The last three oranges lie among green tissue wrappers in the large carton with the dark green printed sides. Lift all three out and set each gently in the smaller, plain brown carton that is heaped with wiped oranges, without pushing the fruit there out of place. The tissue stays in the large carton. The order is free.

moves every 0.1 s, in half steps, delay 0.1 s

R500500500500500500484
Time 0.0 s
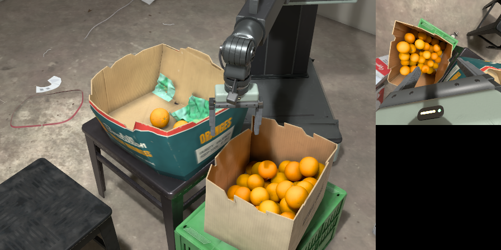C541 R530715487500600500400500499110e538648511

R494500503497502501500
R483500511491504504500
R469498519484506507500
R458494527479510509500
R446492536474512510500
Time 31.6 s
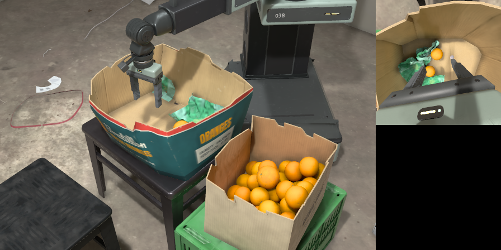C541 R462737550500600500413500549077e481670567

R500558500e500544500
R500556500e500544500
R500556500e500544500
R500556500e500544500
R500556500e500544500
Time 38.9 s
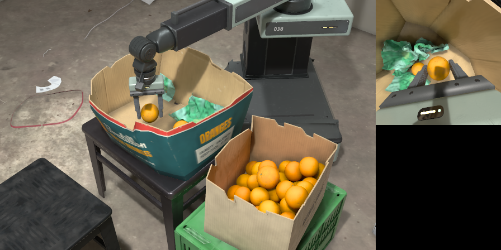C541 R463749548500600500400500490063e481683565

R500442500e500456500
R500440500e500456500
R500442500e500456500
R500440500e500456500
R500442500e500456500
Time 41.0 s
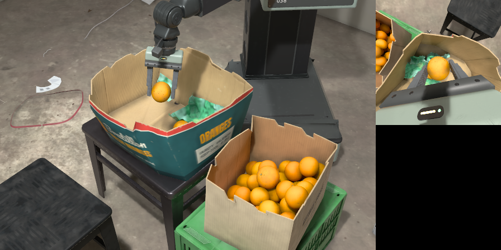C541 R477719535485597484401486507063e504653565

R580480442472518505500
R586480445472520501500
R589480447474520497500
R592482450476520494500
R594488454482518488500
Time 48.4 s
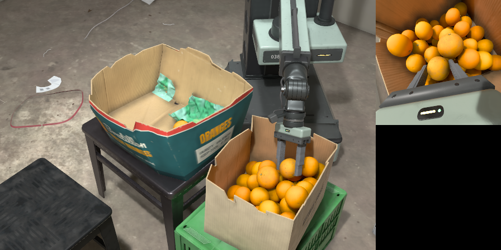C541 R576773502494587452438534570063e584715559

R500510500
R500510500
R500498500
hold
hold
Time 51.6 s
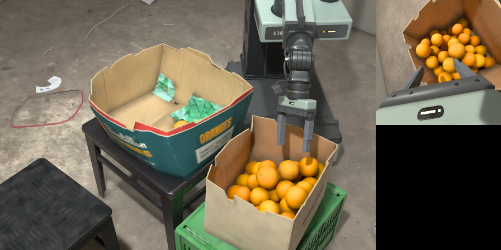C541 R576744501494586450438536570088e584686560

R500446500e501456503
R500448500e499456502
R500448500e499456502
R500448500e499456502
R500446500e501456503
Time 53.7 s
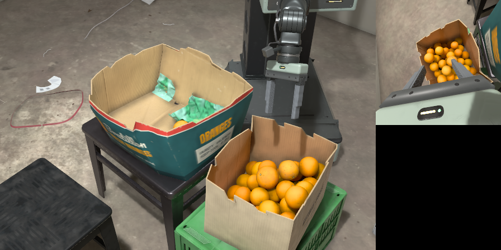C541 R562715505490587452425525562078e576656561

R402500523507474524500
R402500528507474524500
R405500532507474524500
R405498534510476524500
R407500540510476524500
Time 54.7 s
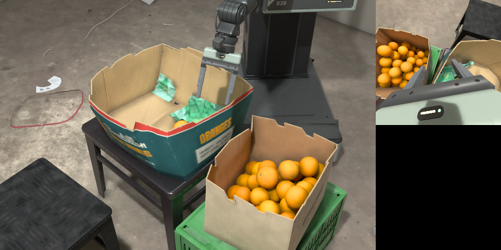C541 R513716526477589460403483517078e543656573

R446518568527476506500
R451518567527476501500
R453518563527478497500
R454518562529478493500
R457514556528478491500
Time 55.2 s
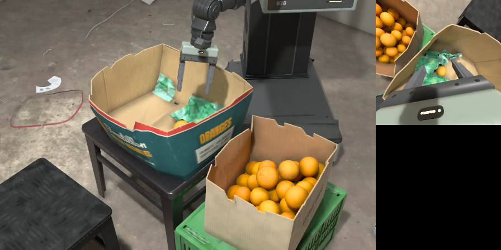C541 R499720544484596478402481490078e527656579

R459512553526478490500
R464508549523480488500
R468506544521482487500
R476502535516486488500
R485502523509490491500
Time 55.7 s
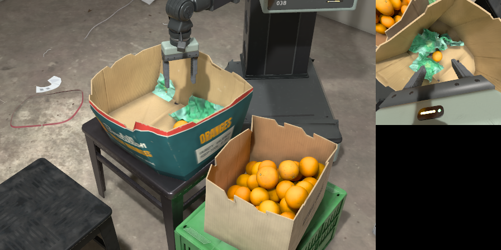C541 R489723558497600497405497468078e510656578

R492500514
R498500503503500499500
hold
hold
R500500500
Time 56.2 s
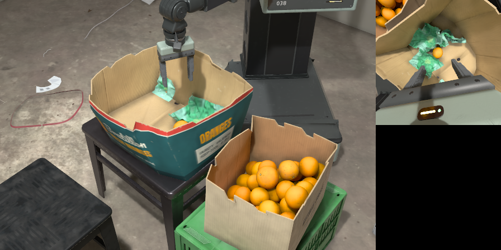C541 R487723560500600500406500466078e505656578

R500506500e500506500
R500518500e500518500
R500530500e500530500
R500542500e500538500
R500552500e500544500
R500558500e500544500
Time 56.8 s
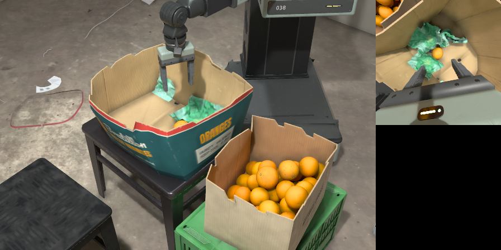C541 R487729560500600500406500466078e505662578

R500558500e500544500
R500556500e500544500
R500558500e500544500
R500556500e500544500
R500556500e500544500
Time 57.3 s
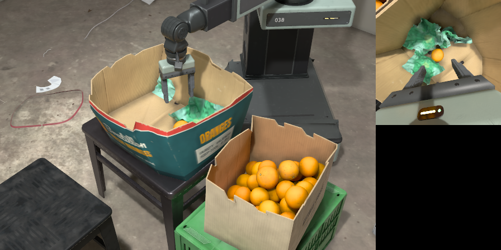C541 R487742560500600500406500466078e505674578

R500558500e500544500
R500556500e500544500
R500556500e500544500
R500556500e500544500
R500554500e500544500
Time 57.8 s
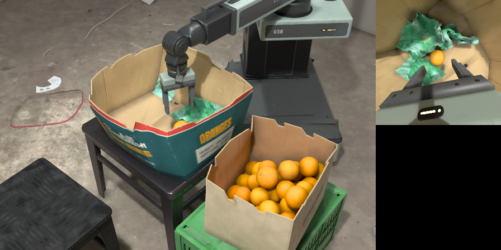C541 R487754560500600500406500466078e505687578

R500546500e500544500
R500532500e500534500
R500514500e500514500
hold
hold
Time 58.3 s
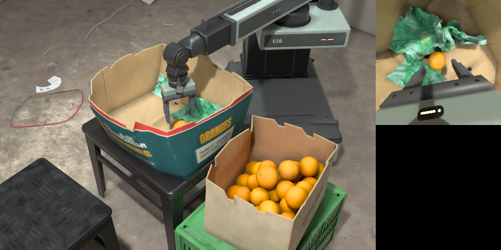C541 R487763560500600500406500466078e505696578

R500500500500504500500
R500500500500512500500
R500500500500520500500
R500498500500524500500
R500498500500522500500
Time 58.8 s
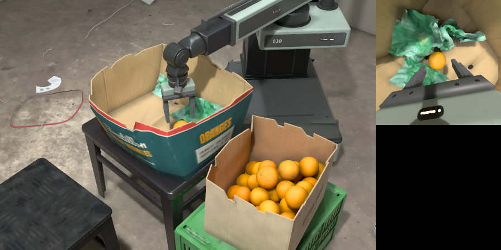C541 R487763560500600500403500476078e505696578

R500500500500516500500
R500500500500510500500
R500500500
hold
hold
R500504500
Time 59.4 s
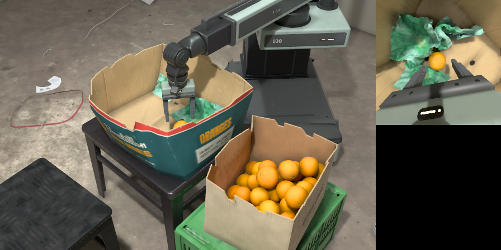C541 R487763560500600500401500487078e505696578

R500516500e500518500
R500534500e500532500
R500548500e500542500
R500554500e500546500
R500552500e500544500
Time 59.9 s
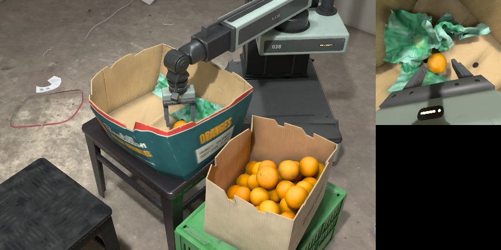C541 R487771560500600500401500486078e505703578

R500546500e500544500
R500532500e500534500
hold
R500500500
hold
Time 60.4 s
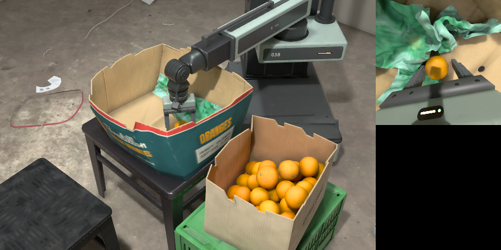C541 R487779560500600500401500486078e505712578

hold
hold
hold
hold
R500500500500500500481
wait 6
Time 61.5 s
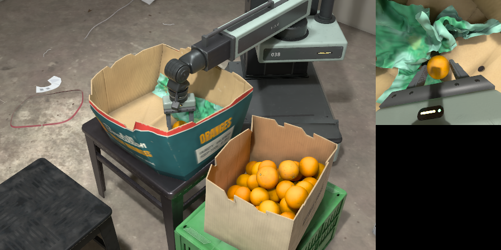C541 R487779560500600500401500486066e505712578

hold
R500500500500500500492
hold
R500500500500500500504
hold
R500496500
R500488500e500488500
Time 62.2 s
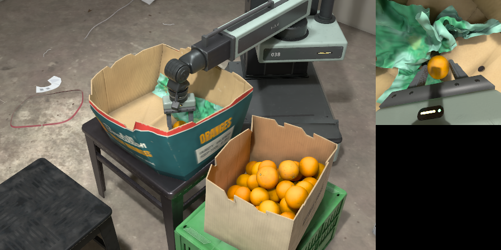C541 R487779560500600500401500486063e505712578

R500476500e500476500
R500466500e500466500
R500456500e500460500
R500448500e500456500
R500440500e500456500
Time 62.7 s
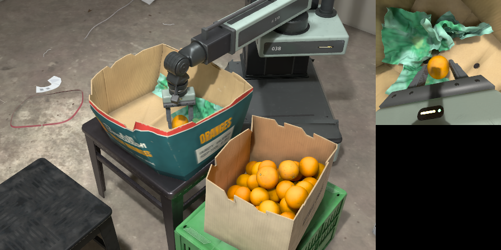C541 R487771560500600500401500486064e505705578

R500442500e500456500
R500440500e500456500
R500442500e500456500
R500442500e500456500
R500440500e500456500
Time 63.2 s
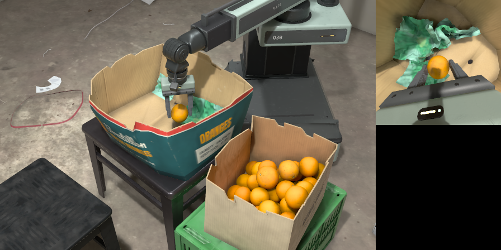C541 R487758560500600500401500486064e505692578

R500440500e500456500
R500440500e500456500
R500442500e500456500
R500442500e500456500
R500440500e500456500
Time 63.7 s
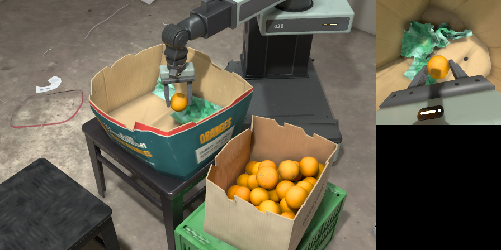C541 R487746560500600500401500486064e505680578

R500442500e500456500
R500442500e500456500
R500440500e500456500
R500440500e500456500
R500444500e500456500
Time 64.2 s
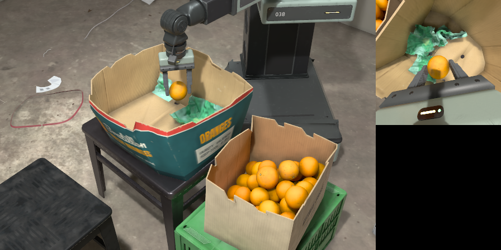C541 R487733560500600500401500486064e505667578

R500444500e500456500
R500448500e500456500
R500458500e500458500
R500470500e500472500
R500486500
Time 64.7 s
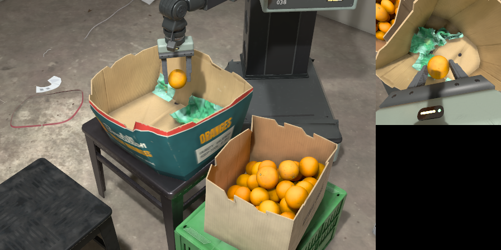C541 R487721560500600500401500486064e505655578

hold
hold
R505500491496496503500
R512500479493490508500
R519498470489486512500
R524496461485482515500
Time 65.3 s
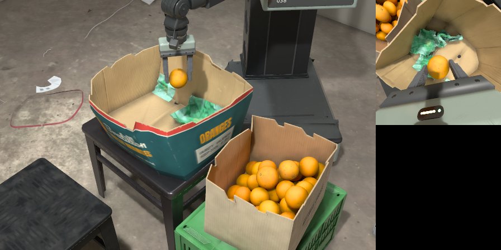C541 R488720558498600498402497483064e508653578

R531492453484478516500
R534490448483476518500
R537486445480474519500
R541484443480474519500
R542482441482474520500
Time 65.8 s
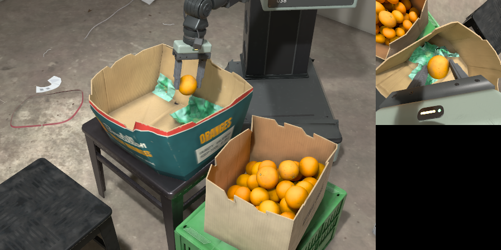C541 R497718545484597481409478465064e523653577

R544480437483472518500
R546478434483470518500
R550478431486470517500
R557480431489470516500
R564482430489468515500
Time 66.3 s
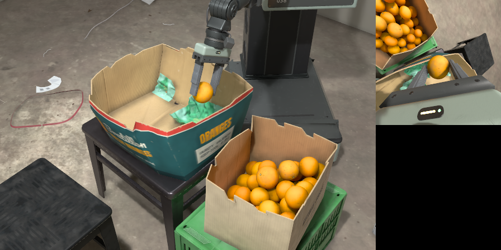C541 R509713527475589462426457447064e539653574

R573486435493466512500
R580490442498466512500
R587498450503466511500
R591504457508466507500
R591510464511466504500
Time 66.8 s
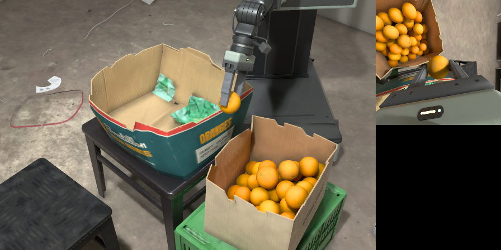C541 R530710511478585452452448430064e554653566

R590516470514466503500
R585518474518468501500
R580520476522470501500
R577520477523472499500
R574520477523472499500
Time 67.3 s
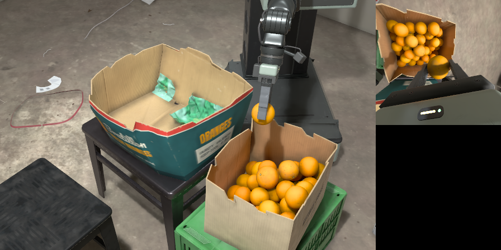C541 R553714502489591460478459412064e567653553

R572518481524472498500
R572516483526474498500
R568514485526474498500
R567512487526474498500
R563508489524478498500
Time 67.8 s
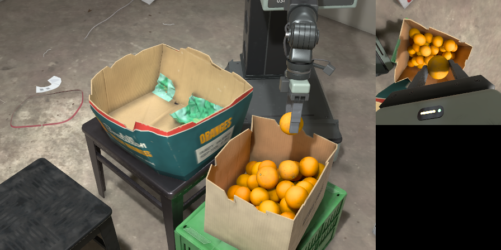C541 R573719497497598481502481402064e578653535

R555504492522480498500
R541502496517484498500
R529500498513490498500
R514500499
R505500498503498499500
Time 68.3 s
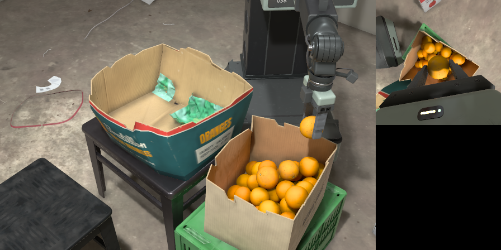C541 R586720495500600499518499402064e588653521

hold
hold
hold
R500506500e499508502
R500518500e499520502
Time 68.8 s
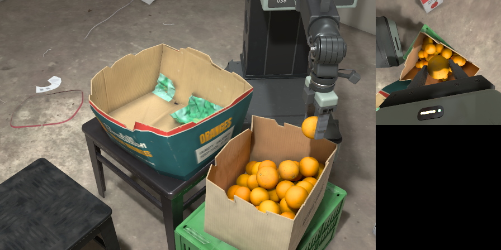C541 R587720495500600500519500402064e588653520

R500532500e499532502
R500542500e499540502
R500552500e499544502
R499556502e499544502
R499558502e499544502
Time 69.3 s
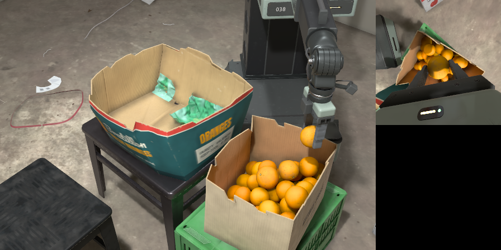C541 R587730495500600500519500402064e588662520

R500556500e500544500
R500556500e500544500
R500556500e500544500
R500556500e500544500
R500556500e500544500
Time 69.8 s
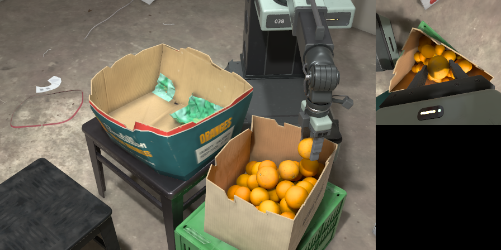C541 R587743495500600500519500402064e588675520

R500556500e500544500
R500556500e500544500
R500554500e500544500
R500552500e500544500
R500542500e499544502
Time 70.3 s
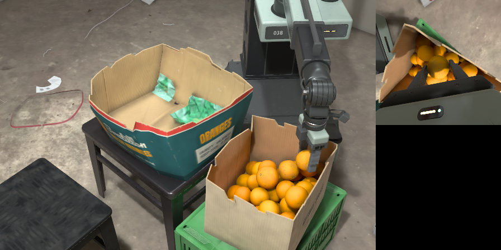C541 R587755495500600500519500402064e588687520

R500528500e499530502
R500510500e499512502
Re499502502
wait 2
R500500500
hold
R500502500
hold
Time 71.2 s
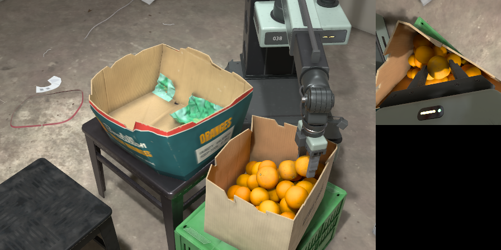C541 R587760495500600500519500402064e588693520

R500504500
R500504500
R500506500
R500506500
R500508500
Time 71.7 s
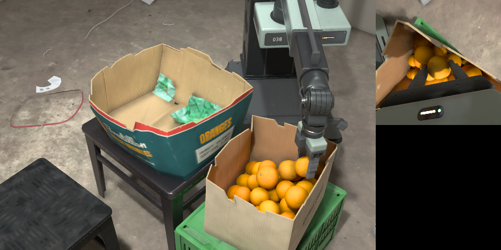C541 R587762495500600500519500402064e588694520

R500508500
R500508500
R500508500
R500510500
R500510500
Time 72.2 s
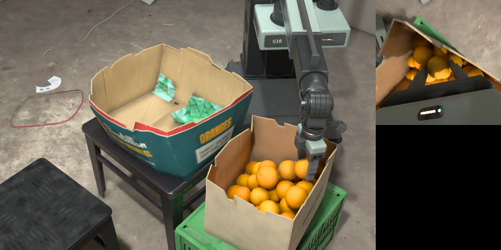C541 R587764495500600500519500402064e588697520

R500510500
R500496500e500498500
hold
hold
hold
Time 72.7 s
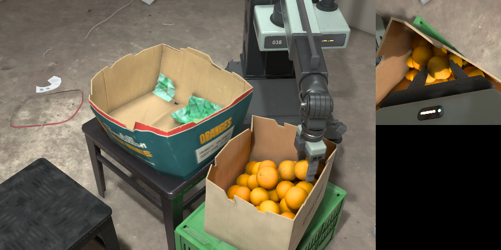C541 R587764494500600500519500402064e588697520

hold
R500500500500500500517
hold
hold
hold
hold
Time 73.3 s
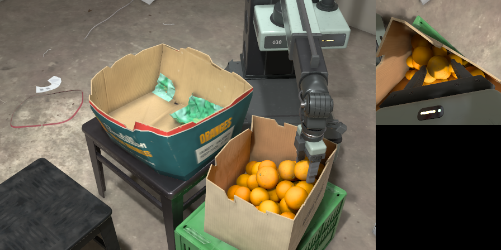C541 R587765494500600500519500402081e588698520

hold
hold
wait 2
R500492500e500492500
R500478500e500478500
R500462500e500464500
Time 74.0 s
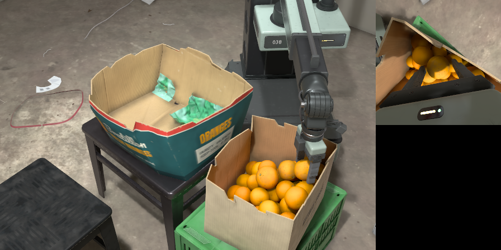C541 R587764494500600500519500402081e588697520

R500452500e500456500
R500444500e499456502
R500442500e499456502
R500444500e501456503
R500442500e501456503
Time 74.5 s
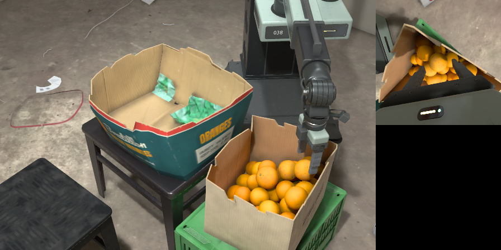C541 R587753494500600500519500402081e588686520

R500442500e501456503
R500442500e499456502
R500444500e499456502
R499442502e501456503
R499442502e501456503
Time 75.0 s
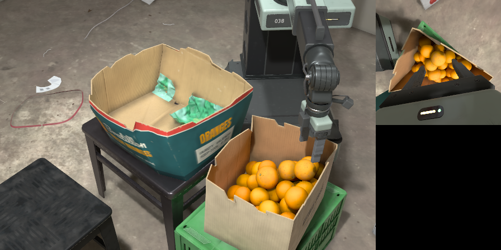C541 R587740494500600500519500402081e588673520

R500448500e500456500
R500458500e500460500
R500476500e500476500
hold
hold
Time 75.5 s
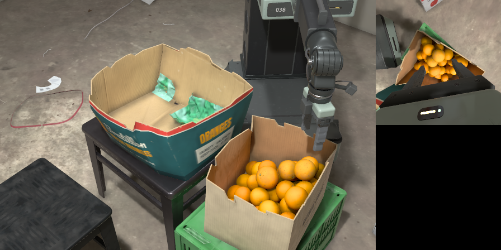C541 R587729495500600500519500402081e588662520

hold
hold
hold
hold
hold
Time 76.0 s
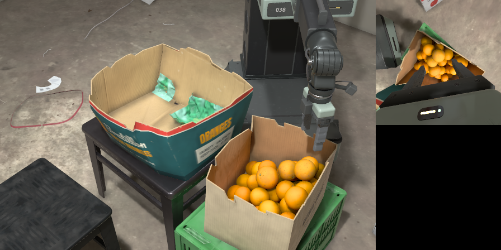C541 R587730495500600500519500402081e588663520

hold
hold
hold
